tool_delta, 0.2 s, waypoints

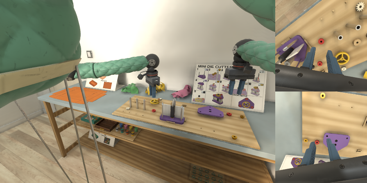R 480 267 620, 0 100 0, -99 0 12, 30. L 78 322 771, 1 100 0, -30 1 95, 30. Base. Camera 458, -2 36 93, 100 5 0

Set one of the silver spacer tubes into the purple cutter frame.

R500499500500500500500 L534544516500501473500 B500501500
